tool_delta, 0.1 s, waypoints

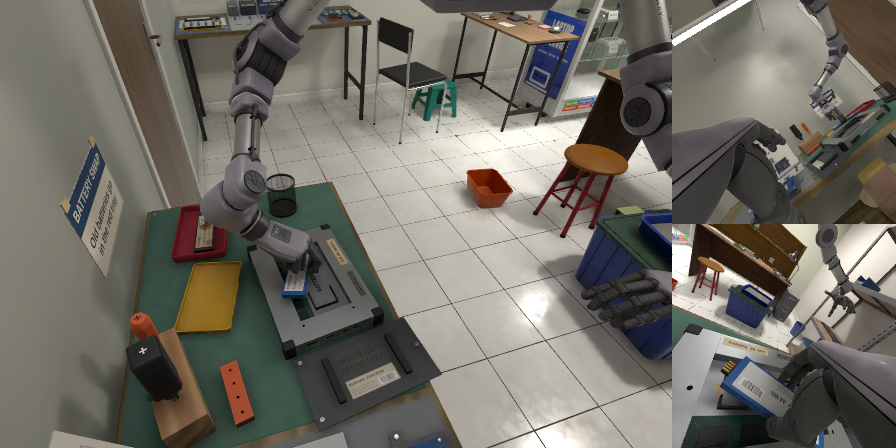R -85 616 558, 10 100 2, 99 -9 -9, 42, tips 14 18 124, 23 75 125, 5 75 125, -12 42 56, -28 40 52. L 457 528 375, -68 73 -8, 73 68 9, 96, tips 15 12 123, 26 -105 124, 5 -106 125, -16 -106 122, -40 -102 103. Base. Camera 688, 0 66 75, 100 0 0

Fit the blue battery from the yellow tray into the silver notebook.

R502517501500503474486t504534490i499482496m500482495r500499501l500499501 L500499499t500500500i500500500m500500500 B501500500
